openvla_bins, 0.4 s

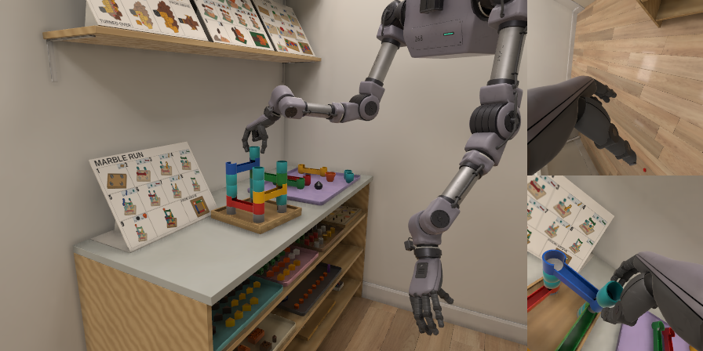R -32 -100 1409, -3 98 20, -85 -13 50, 50, tips 15 14 124, 23 79 125, 5 79 125, -11 40 61, -27 39 54. L 436 348 928, 50 86 0, 75 -44 49, 96, tips 15 12 123, 26 -105 124, 5 -106 125, -16 -106 122, -40 -102 103. Base. Camera 1224, 0 -97 -24

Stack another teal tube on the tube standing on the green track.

129 112 126 128 131 129 133 128 128 128 128 128 128 128 128 128 128 128 130 128 127 130 128 128 128 128 128 128 255 128 128 128 128 128 128 128 128 128 128 128 128 128 128 128 128 128 128
